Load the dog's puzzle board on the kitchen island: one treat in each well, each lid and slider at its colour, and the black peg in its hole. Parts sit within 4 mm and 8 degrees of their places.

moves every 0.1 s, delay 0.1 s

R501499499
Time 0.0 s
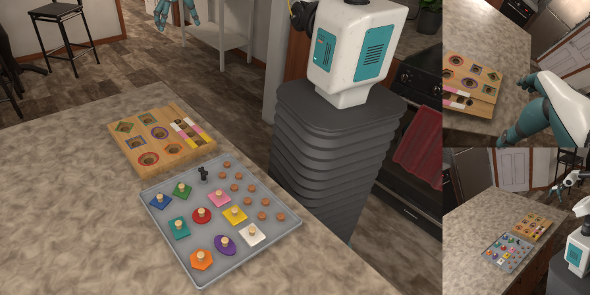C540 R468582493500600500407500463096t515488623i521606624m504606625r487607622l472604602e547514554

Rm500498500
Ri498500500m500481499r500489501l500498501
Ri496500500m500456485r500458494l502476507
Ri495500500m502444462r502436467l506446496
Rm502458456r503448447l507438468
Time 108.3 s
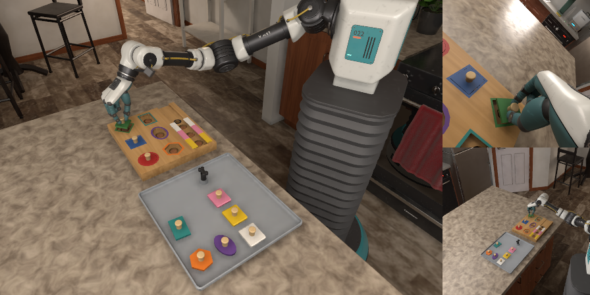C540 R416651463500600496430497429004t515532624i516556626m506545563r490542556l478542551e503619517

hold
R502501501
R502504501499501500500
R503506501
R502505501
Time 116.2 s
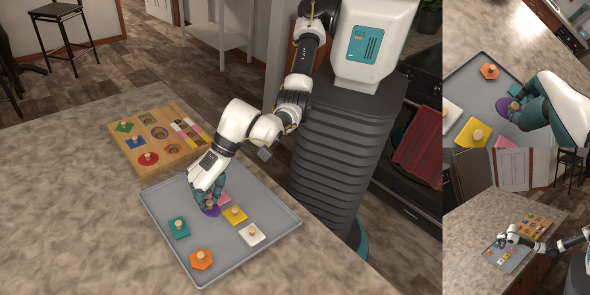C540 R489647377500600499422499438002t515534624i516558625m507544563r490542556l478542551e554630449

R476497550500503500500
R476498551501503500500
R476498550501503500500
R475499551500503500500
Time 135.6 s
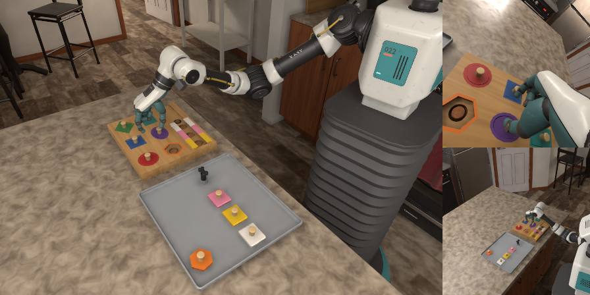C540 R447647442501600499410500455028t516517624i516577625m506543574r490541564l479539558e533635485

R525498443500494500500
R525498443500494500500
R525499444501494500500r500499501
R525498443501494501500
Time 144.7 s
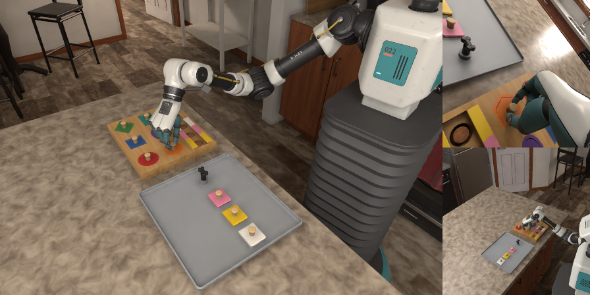C540 R462653434501600499459500409020t515522624i515569625m507545565r490542557l478540552e533634495

R516482482500496500500t500495500m500499508r500499504l500499503
R525486469500494500500r500501505l500501504
R532491460500491500500m500500506r500499505l501499504
R536495455500490500500l501499504
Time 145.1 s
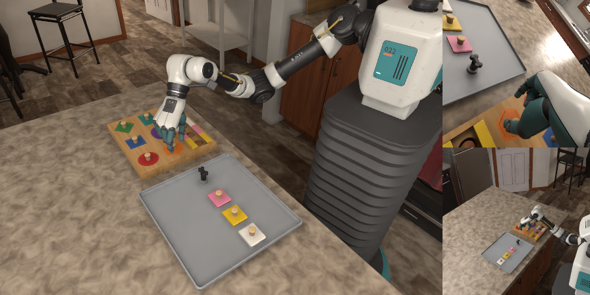C540 R470648423501600499466500406028t515517624i515577625m507544573r490541563l478540557e534637486

R536497455500490501500r500500502
R535497455500490501500r500500501
R535498456500490500500
R536498456500490500500
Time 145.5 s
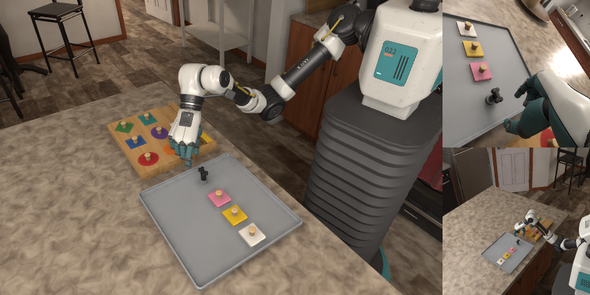C540 R484647406500600499479499402028t515517624i515577625m507544574r490540566l479539559e542641468

R536499456500491500500
R536499455500491500500
R535500455500490500500
R534501457500490501500
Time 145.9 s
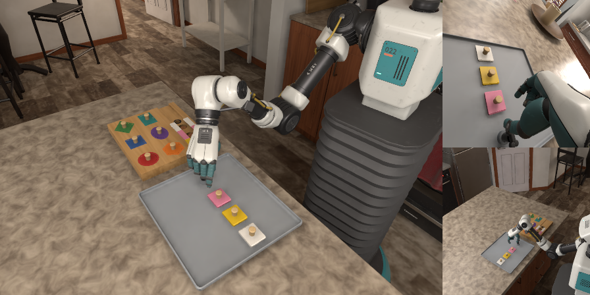C540 R497648388500600500492500400028t515517624i515577625m507544574r490540566l479539559e552642450

R532503461500491501500
R527505468500493500500
R520506475500495500500
R512508486
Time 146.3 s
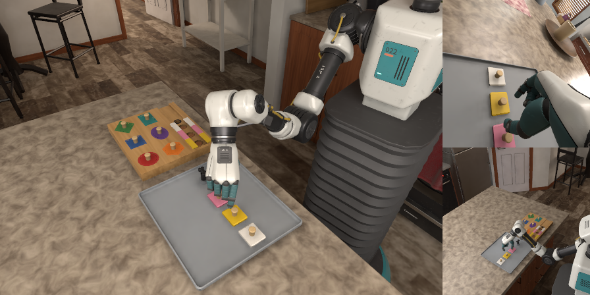C540 R508650375500600500502500400028t515517624i515577625m507544574r490540566l479539559e561640439

R507509493500499500500
hold
hold
hold
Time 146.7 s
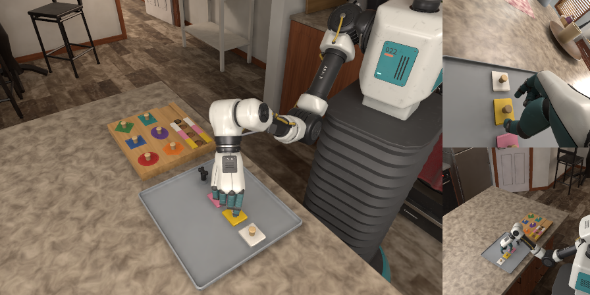C540 R509653373500600500503500400028t515517624i515577625m507544574r490540566l479539559e562640438

R501504500t500505500i500494500
R501510499
R501514499t500505500i500494500
R501512499t500504500i500494500
R501509500t500504500i500494500
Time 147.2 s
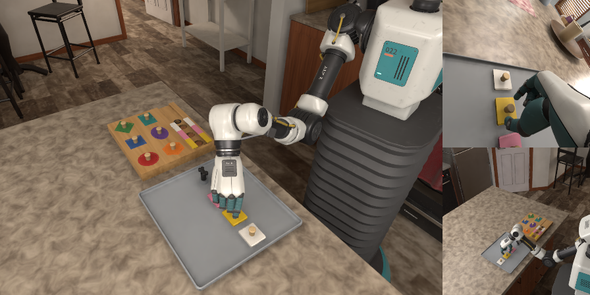C540 R509657373500600500503500400019t515523624i515570626m507544574r490540566l479539559e563642439

R501506500t500504500i500494500
R501502500t500504500i501494500
Rt500505500i501494500
Rt500505500i501494500
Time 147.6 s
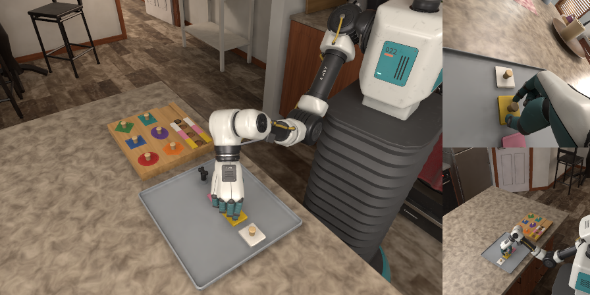C540 R509660373500600500503500400012t515527625i515563626m507544574r490540566l479539559e564642440

Rt500505500i501494500
Rt500505500i501494500
Rt500505500i501494500
Rt500503499i500496499
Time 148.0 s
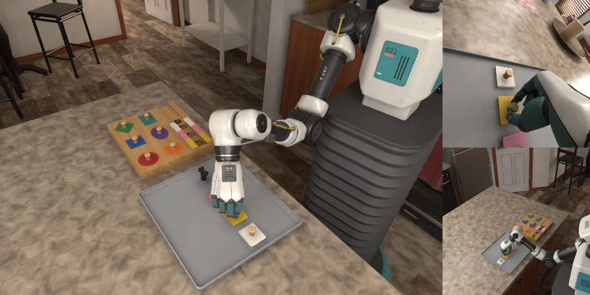C540 R509660373500600500503500400005t515531625i516558627m507544574r490540566l479539559e564642440

Rt501507498i501492497m500500498r500500498l500501499
Rt501512496i502488495m500500497r500500497l501500497
hold
Rt501513496i502487495m500500497r500500497l501501497
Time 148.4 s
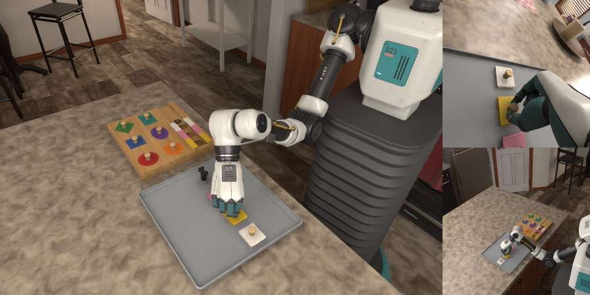C540 R509660373500600500503500400003t515532624i517556626m507544571r490540563l479539557e564642440

Rm500500497r500500497l501500497
Rm500500497
R502495500m500500497r500500497l500500498
R502489500
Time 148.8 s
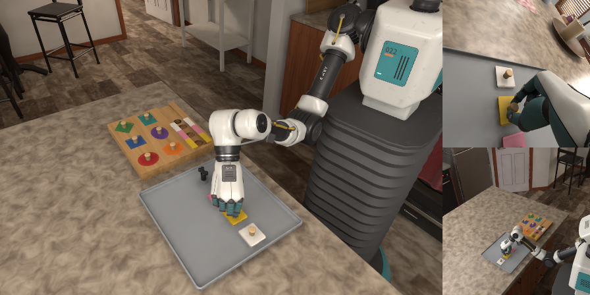C540 R509659373500600500503500400003t515533624i516556626m507544568r490540560l479539554e564642440

R500480504m500500497r500501497l500501498
R496473511
R490471523m500500497l500501498
R484475536
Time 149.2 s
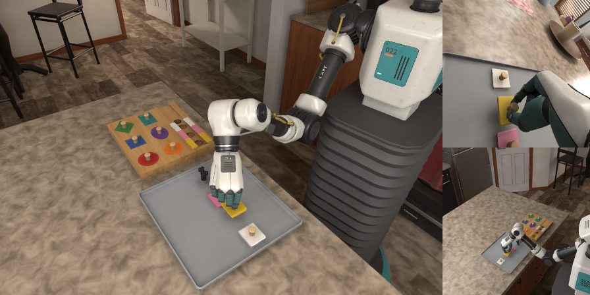C540 R507651377500600500503500400003t515533624i516556626m507544565r490541557l479540552e560641441

R479481546m500501498r499501499l500501499
R477487550
R477492551
R477496551m500500499r500502499
